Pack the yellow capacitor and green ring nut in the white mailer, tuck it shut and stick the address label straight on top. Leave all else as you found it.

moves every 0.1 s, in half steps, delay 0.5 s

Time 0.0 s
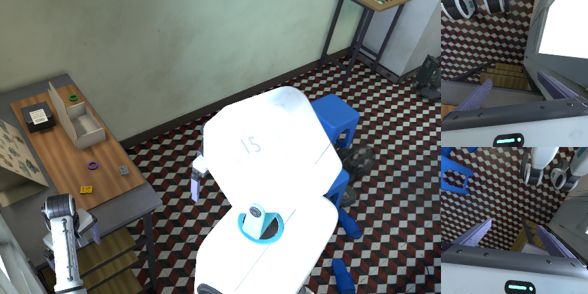C547 R513768458500600500440500420128e581710487 L417777392500600500440500420128e440738327

hold
B500500498
B502500493
B503500485
B505500477
B506500470
R502500500 L500500502 B508500463
B509499456
L502500502 B511499450
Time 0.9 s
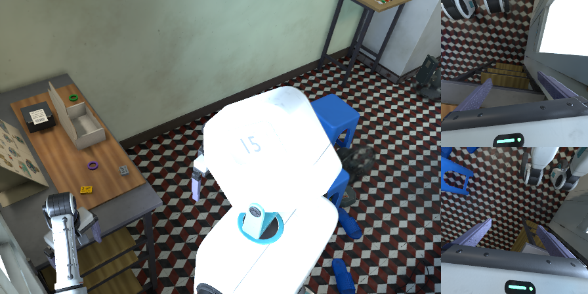C547 R515768459500600500438500421128e584710487 L417777396500600500438500421128e439738330

B512499445
B513500439
B514500434
R502500500 B515499430
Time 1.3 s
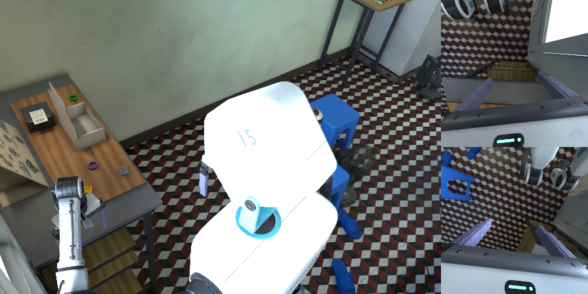C547 R524768464500600500430500429128e596710485 L420777412500600500430500429128e435738345

B515498426
L502500502 B516499423
B517499420
L500500500 B517499418
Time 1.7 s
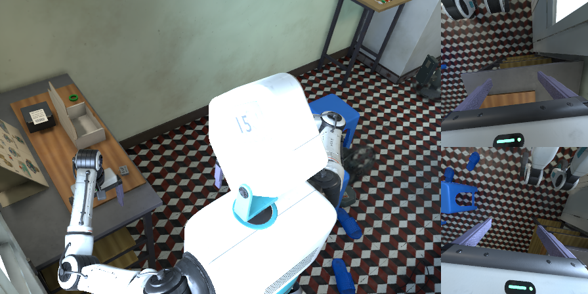C547 R540768471500600500418500443128e615710478 L429777439500600500418500443128e430738370

B517498417
B517499417
B518499418
B518499419
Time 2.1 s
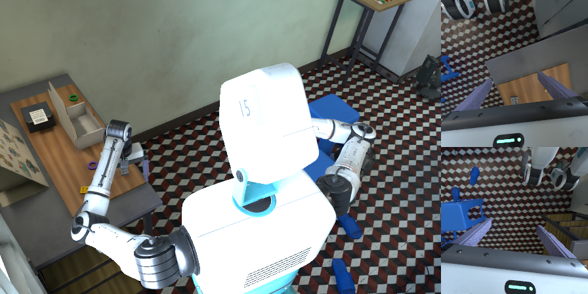C547 R563768476500600500407500463128e637710465 L447777471500600500407500463128e432738403

B517498420
B516498422
B515499425
B515499428
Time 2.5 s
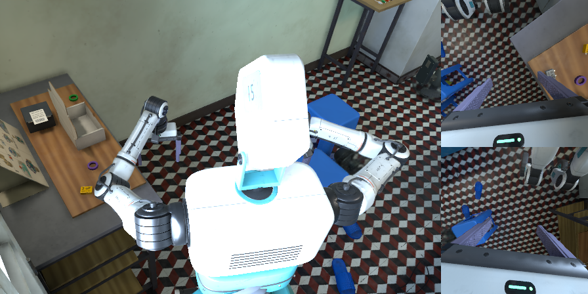C547 R587768475500600500401500488128e656710446 L474777499500600500401500488128e443738437

B514499433
B513499438
B512500443
L498500500 B511500448
